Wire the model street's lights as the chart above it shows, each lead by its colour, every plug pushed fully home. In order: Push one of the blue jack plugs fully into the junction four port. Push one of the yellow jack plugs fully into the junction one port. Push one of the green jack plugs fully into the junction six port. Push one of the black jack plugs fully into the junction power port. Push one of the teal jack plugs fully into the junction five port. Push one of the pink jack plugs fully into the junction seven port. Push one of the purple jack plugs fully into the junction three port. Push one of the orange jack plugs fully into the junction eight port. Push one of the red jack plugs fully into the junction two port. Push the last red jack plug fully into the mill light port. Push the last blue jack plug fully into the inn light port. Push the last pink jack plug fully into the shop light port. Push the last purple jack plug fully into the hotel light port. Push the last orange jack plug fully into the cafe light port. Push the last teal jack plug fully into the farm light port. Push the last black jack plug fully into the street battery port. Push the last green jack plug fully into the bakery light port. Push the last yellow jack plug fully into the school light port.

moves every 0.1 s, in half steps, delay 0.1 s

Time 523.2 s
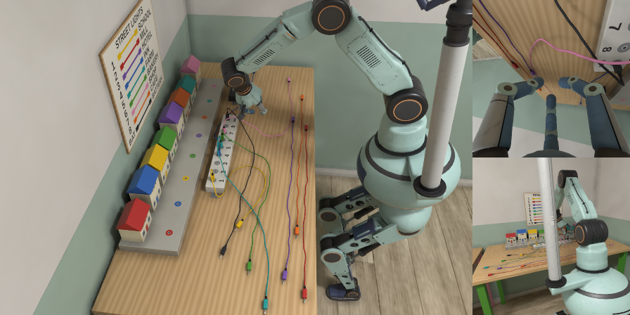C544 R516723548534585540431494572029t500478647i519511647m480511647e561615514

R528504501498458473500
R527504502498458473500
R525502502498458473500
R526502500498458473500
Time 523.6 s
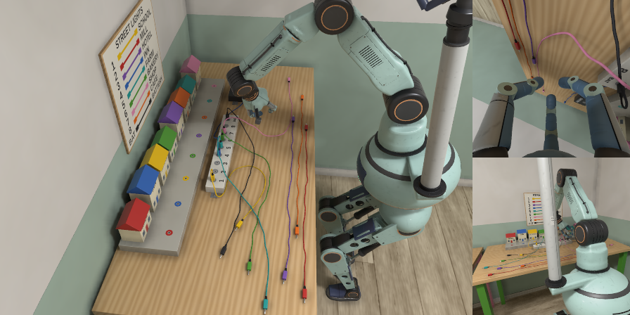C544 R522723549535579550412511546029t500478647i519511647m480511647e562613512

R528502501498460473500
R529504503496460472500
R527504502497460471500
R528502501499460471500
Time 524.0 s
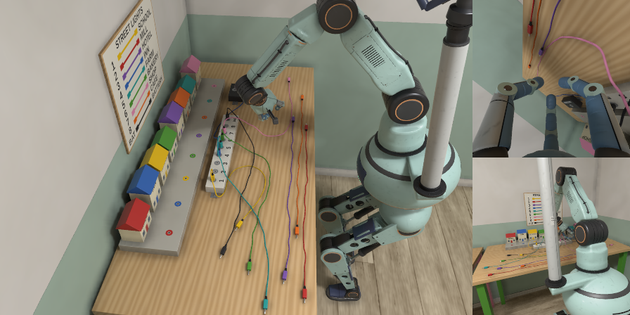C544 R528723550533573560406531515029t500478647i519511647m480511647e564612510

R530502501499460471500
R530502501497460471500
R530504501497460471500
R532504502498462469500
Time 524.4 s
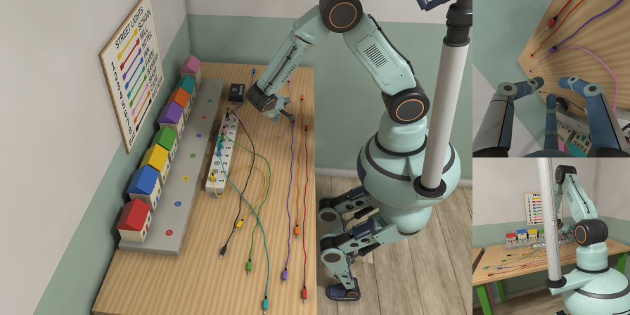C544 R534724550529567568415551486029t500478647i519511647m480511647e566610508

R532506502498462469500
R532508502497462471500
R533510503498462469500
R535512504500460470500
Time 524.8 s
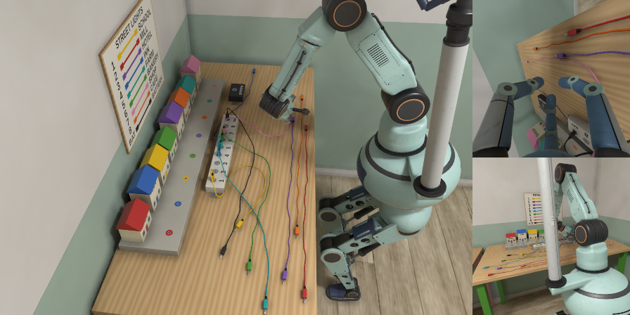C544 R541725551522563575437568462029t500478647i519511647m480511647e568609507

R532518502500462470500
R532522502498462467500
R527530502498462467500
R523538503500464470500
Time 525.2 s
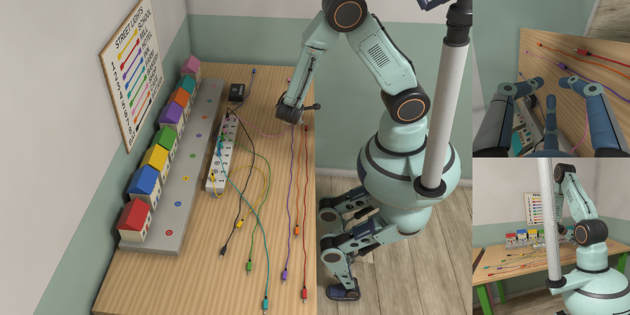C544 R548729552514559580470579447029t500478647i519511647m480511647e567609505

R514542502499474480500
R506542500500486489500
R500534506
R495520511
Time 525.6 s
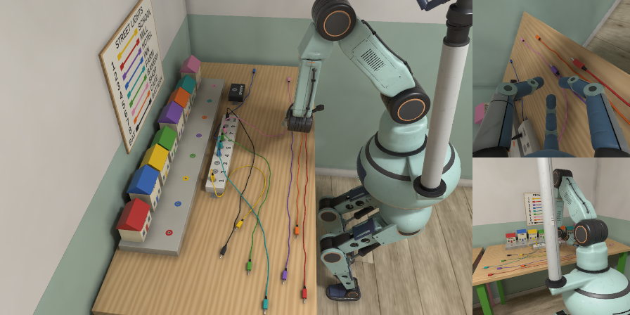C544 R551737553507557582494582443029t500478647i519511647m480511647e560615505

R496510509
R498506506
hold
hold
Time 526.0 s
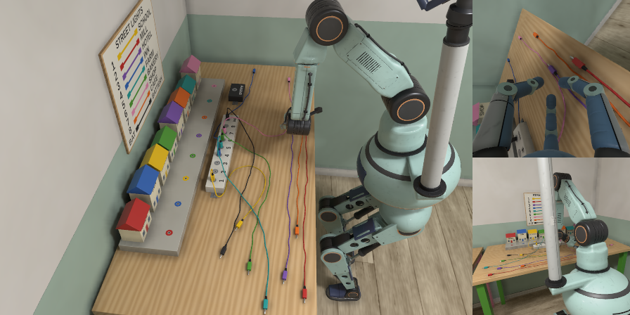C544 R551740554507557582495582443029t500478647i519511647m480511647e557618506

hold
R499526508500502500500t500506500i496497500m504498500
R498550514500506500500
R499546513t500506500i496497500m504498500
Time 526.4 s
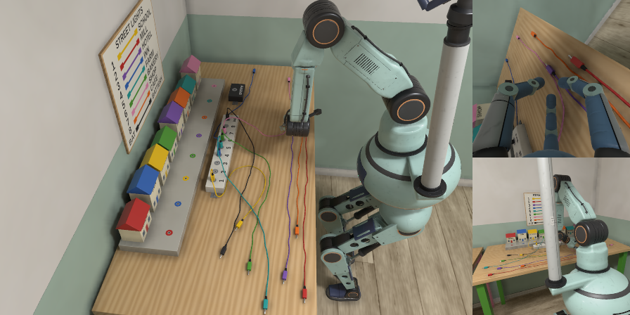C544 R551745556509557582494582443024t500481647i517510647m482510647e555620506

R501530507500502500500t500504500i496497500m505497500
R501520503t500502499i498499499m502499499
R499514502t500507497i491495496m509495496
R500508500t500501500i499500500m501500500
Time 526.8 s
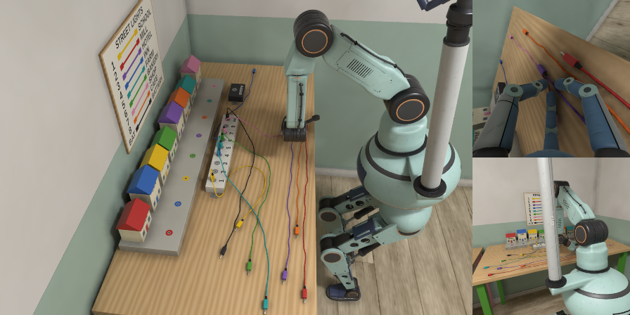C544 R551751557510557581493582443014t500486646i513507646m487507646e549628508

R500504500t500505498i494496497m507497497
Rt500509496i489494494m512495494
Rt500498501i502501502m499503502
Rm495505504
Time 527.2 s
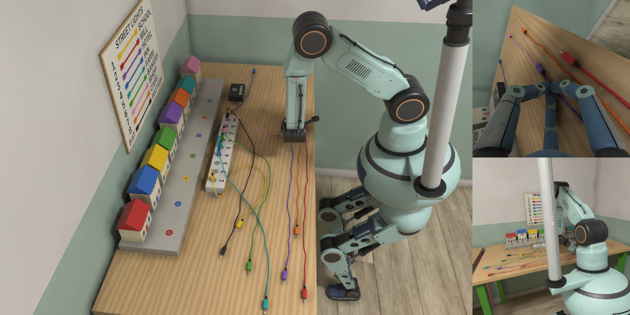C544 R550752557510557581493582443000t500492644i506504643m493503643e549629508

R500498500t500488502i511507503m487510504
R500496500i510506501m486510503
R501496509i509506500m486510502
R502498527i507505501m489509502
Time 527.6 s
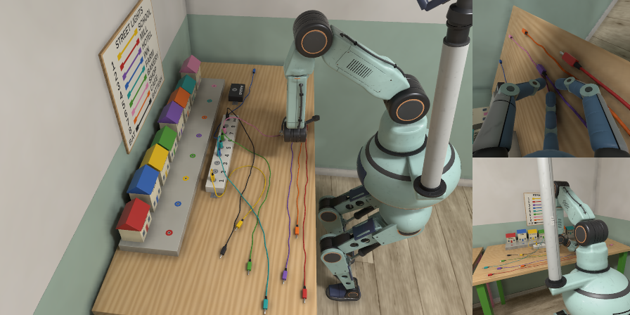C544 R551751557510557581493582443021t500480646i516509646m484508646e549628508

R504500543
R507500552i503502501m495506502
R506502548
R504502538m499504501
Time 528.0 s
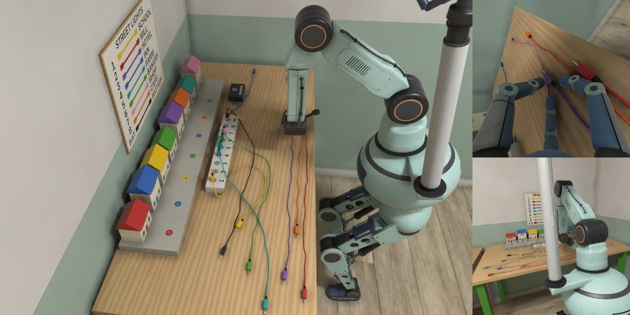C544 R552750566510558581493582443031t500479646i521512647m477512647e550627514

R502502522i500500501m501504501
R502504512i498499500m502503501
R500504504i497499500m502503501
Rm503503500
